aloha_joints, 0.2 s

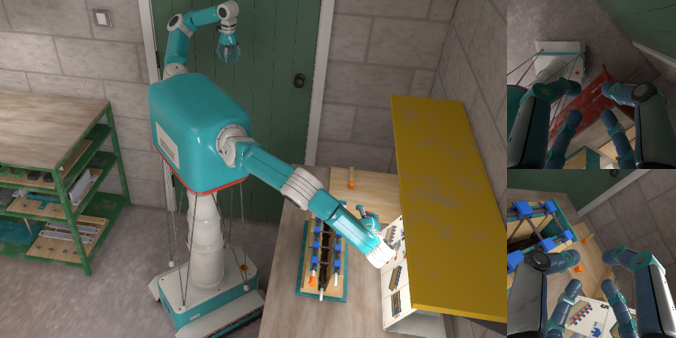R joints -18 106 -36 65 22 96 128, 277 -606 238, 47 84 -26, 88 -44 18, 36, tips 0 -25 123, 24 0 123, 0 25 123, -25 0 123. L joints 87 82 -40 121 -56 114 115, 313 302 413, 0 0 -100, 70 71 0, 34, tips 0 23 123, 24 0 123, 0 -24 123, -24 0 124. Torso joints 451. Base. Camera -604 -1326 1287, 43 66 -62, 84 -53 1
[1.521, 1.426, -0.704, 2.106, -0.976, 1.983, 2.006, 0.27, 0.000, 0.023, 0.123, 0.024, 0.000, 0.123, 0.000, -0.024, 0.123, -0.024, 0.000, 0.124, -0.311, 1.845, -0.633, 1.141, 0.386, 1.682, 2.233, 0.29, 0.000, -0.025, 0.123, 0.024, 0.000, 0.123, 0.000, 0.025, 0.123, -0.025, 0.000, 0.123, 0.451, 0.000, 0.000, 0.000]

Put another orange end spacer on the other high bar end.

[1.521, 1.426, -0.704, 2.106, -0.976, 1.983, 2.005, 0.26, 0.000, 0.023, 0.123, 0.024, 0.000, 0.123, 0.000, -0.024, 0.123, -0.024, 0.000, 0.123, -0.225, 1.836, -0.586, 1.193, 0.248, 1.594, 2.187, 0.29, 0.000, -0.025, 0.123, 0.025, 0.000, 0.123, 0.000, 0.025, 0.123, -0.025, 0.000, 0.124, 0.451, 0.000, 0.000, 0.000]
